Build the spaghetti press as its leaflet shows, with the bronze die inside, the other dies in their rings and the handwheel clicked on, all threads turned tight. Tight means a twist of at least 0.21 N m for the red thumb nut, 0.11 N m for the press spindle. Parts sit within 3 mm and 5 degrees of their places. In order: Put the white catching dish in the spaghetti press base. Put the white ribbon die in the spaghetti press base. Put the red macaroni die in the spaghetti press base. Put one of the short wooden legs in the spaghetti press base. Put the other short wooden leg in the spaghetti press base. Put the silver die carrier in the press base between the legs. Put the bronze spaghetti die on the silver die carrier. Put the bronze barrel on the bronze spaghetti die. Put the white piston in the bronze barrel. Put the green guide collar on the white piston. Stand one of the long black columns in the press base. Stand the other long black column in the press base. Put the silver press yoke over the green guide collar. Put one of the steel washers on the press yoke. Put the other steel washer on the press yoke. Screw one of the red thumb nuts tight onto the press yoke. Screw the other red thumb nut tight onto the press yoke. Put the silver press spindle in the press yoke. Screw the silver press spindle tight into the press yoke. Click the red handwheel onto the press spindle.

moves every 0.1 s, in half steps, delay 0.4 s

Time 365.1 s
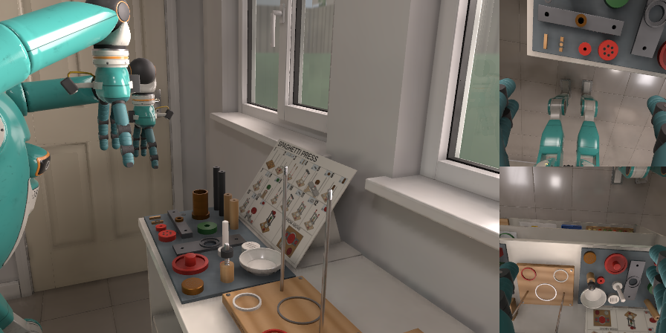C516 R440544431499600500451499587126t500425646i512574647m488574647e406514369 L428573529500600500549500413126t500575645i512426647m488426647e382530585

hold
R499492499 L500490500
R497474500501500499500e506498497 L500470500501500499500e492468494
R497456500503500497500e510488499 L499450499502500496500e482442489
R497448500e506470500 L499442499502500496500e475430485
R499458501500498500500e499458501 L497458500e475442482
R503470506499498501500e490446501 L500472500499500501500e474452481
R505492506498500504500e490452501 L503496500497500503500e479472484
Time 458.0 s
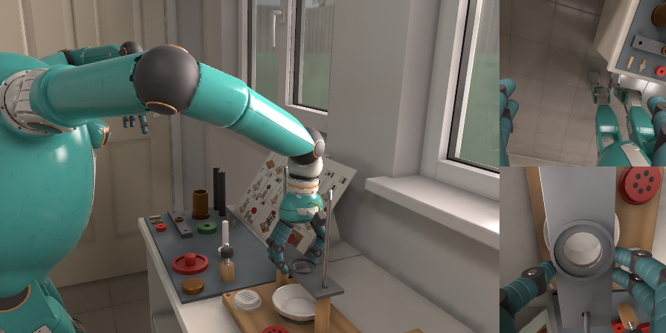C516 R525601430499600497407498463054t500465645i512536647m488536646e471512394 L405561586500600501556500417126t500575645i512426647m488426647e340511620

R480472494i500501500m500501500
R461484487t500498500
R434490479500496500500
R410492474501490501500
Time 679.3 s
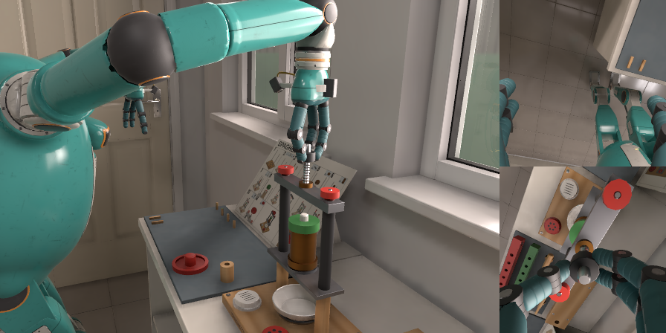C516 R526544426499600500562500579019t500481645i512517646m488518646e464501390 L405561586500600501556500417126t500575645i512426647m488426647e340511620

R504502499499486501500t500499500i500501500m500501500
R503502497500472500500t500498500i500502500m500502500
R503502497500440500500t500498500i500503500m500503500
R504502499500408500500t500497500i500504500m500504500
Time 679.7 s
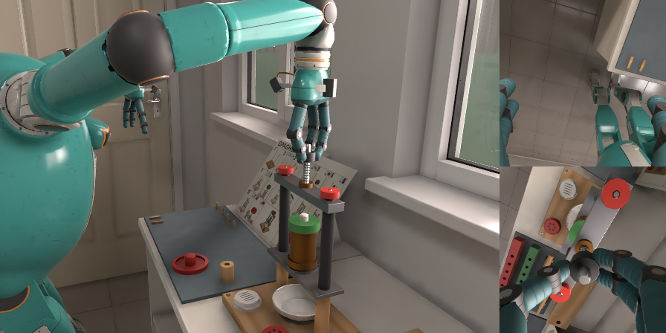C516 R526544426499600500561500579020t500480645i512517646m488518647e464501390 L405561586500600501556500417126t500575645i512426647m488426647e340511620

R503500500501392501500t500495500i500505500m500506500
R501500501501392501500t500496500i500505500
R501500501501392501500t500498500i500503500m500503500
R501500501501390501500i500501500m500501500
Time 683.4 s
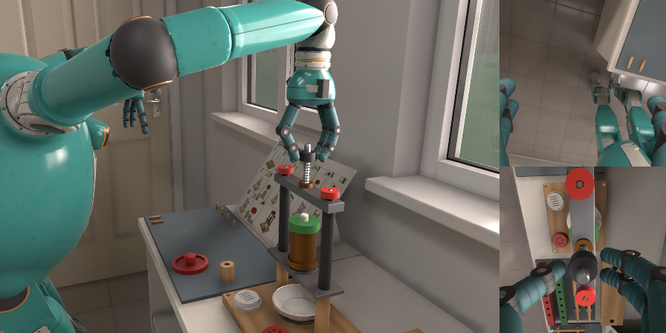C516 R526545426499600500593501537029t500477646i512523647m488522647e465503390 L405561586500600501556501417126t500575645i512426647m488426647e340511620

Rt500505498i500497499m500497499
Rt500515495i500492497m500492497
Rt500522491i500487495m500486494
Rt500523490i500485494m500485494
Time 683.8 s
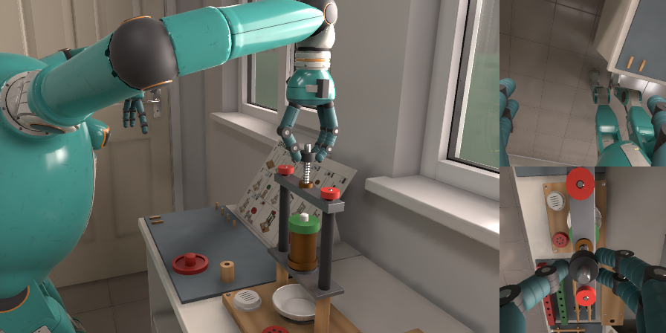C516 R526544426499600500593501537024t500478646i512519647m488519647e465503390 L405561586500600501556501417126t500575645i512426647m488426647e340511620

R501500501500508500500i500484494m500484494
R501500501500546500500
R500500503499588499500
R500500503499608499500
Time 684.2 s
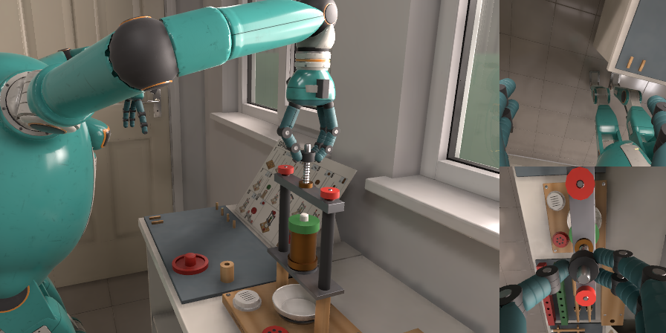C516 R526545426499600500593501537021t500480645i512518646m488517646e464503390 L405561586500600501556501417126t500575645i512426647m488426647e340511620

R501502504499610499500
R503502503499612499500
R503500503499612499500
R503500503500612500500
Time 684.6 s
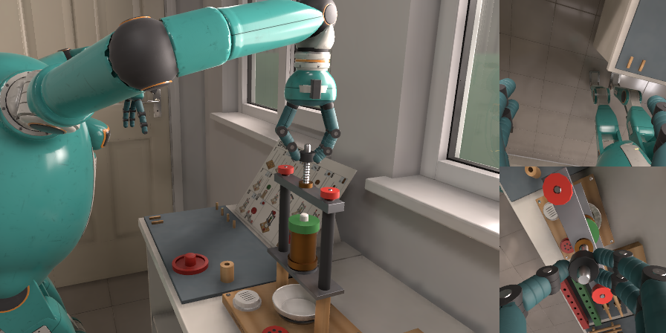C516 R526545427499600500599501485020t500480645i512518646m488517646e464503390 L405561586500600501556501417126t500575645i512426647m488426647e340511620

R506502503500612500500
R506502503499612499500
R506502503499612499500e500494503
R506502500499614499500
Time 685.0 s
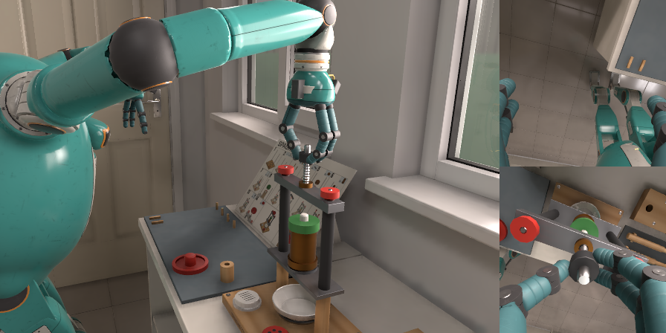C516 R526545427499600500547501412020t500480645i512518646m488517646e465503390 L405561586500600501556501417126t500575645i512426647m488426647e340511620

R506500500499612499500
R506502500497612500500
R506502500499612499500
R506502497499612499500
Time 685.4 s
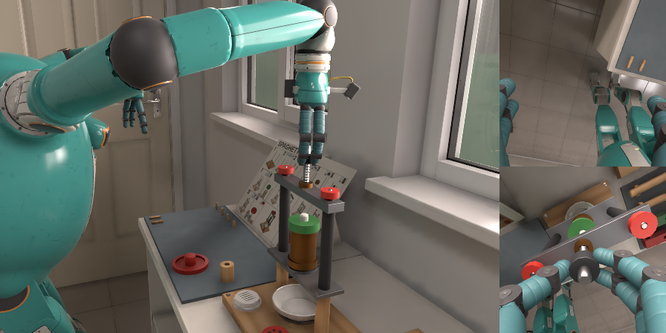C516 R526546427499600500477500403020t500481645i512518646m488518647e465503390 L405561586500600501556501417126t500575645i512426647m488426647e340511620

R506502497499612499500
R503502497499612499500
R503502497499614499500
R503502497497612500500
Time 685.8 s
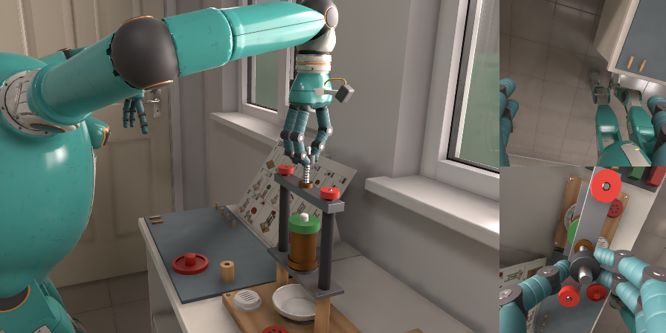C516 R526546427499600500413499451020t500481645i512519646m488518647e465503390 L405561586500600501556501417126t500575645i512426647m488426647e340511620

R503502497497612500500
R502502496499612499500t500520492i500483493m500483493
R500502497499612499500
R500502497499612499500
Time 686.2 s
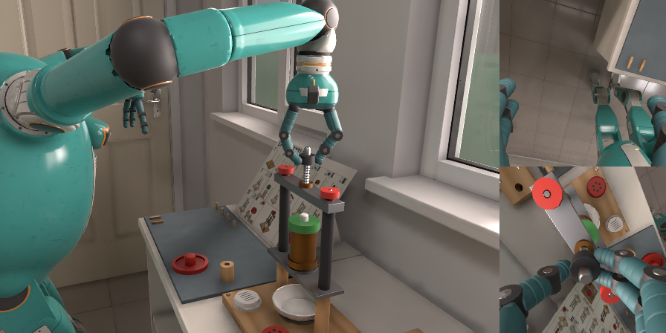C516 R526546427499600500405499531020t500481645i512519646m488518647e465503390 L405561586500600501556501417126t500575645i512426647m488426647e340511620

R500502497497614500500
R499502499497614500500e496492501
R500502500499612499500
R500502500499612499500
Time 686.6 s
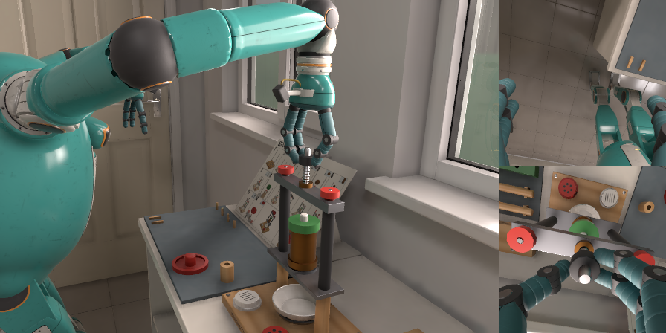C516 R526547426499600500468500595020t500481645i512519646m488518646e464503390 L405561586500600501556501417126t500575645i512426647m488426647e340511620

R500502500499604499500
R500500500500566500500
R500500500500526500500
hold
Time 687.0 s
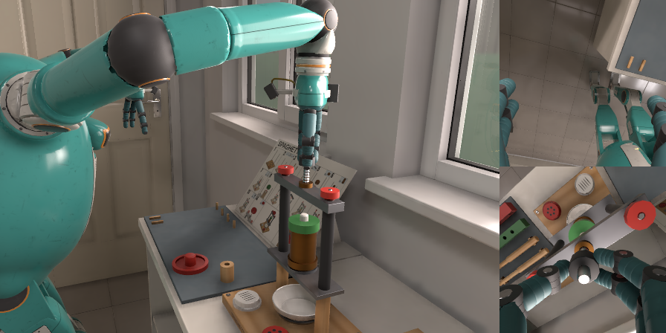C516 R526547426499600500539501592020t500481645i512518646m488517646e464502390 L405561586500600501556500417126t500575645i512426647m488426647e340511620

hold
R501502499500496500500t500516494i500488496m500488496
R500502497500494500500t500506498i500496499m500496499
R500504497500486500500t500499500i500501500m500501500
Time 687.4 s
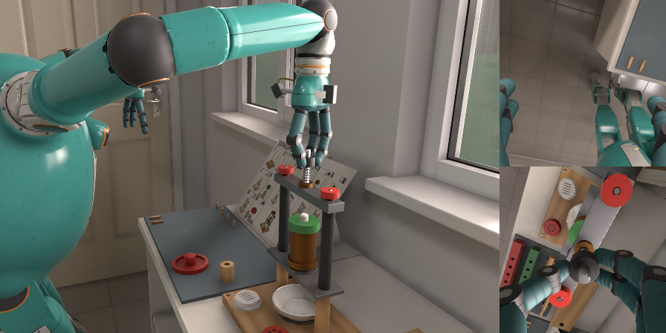C516 R526547426499600500564501577020t500481645i512518646m488517646e464502390 L405561586500600501556501417126t500575645i512426647m488426647e340511620

R502504496500472500500t500498500i500502500m500502500
R502504496501438501500t500497500i500502500m500503500
R500504497501408501500t500496500i500503500m500504500
R500502497501392501500t500495500i500504500m500506500
